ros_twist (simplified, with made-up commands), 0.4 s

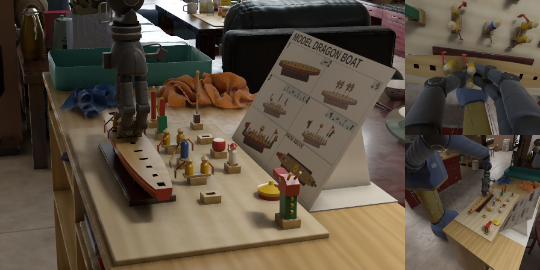R 734 -134 104, -1 -4 -100, -28 -96 4, 2, tips 0 -13 176, 15 13 178, -15 11 177. Camera 41 -1227 525, 60 73 -32, 78 -62 2

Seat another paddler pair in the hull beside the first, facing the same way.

twist: {linear: {x: -0.001, y: 0.000, z: 0.002}, angular: {x: -0.01, y: 0.01, z: 0.00}}
gripper: {position: 0.010}
thumb: {thumb_x: 0.000, thumb_y: -0.028, thumb_z: 0.008}
index: {index_x: 0.000, index_y: 0.026, index_z: 0.006}
middle: {middle_x: 0.000, middle_y: 0.022, middle_z: 0.004}
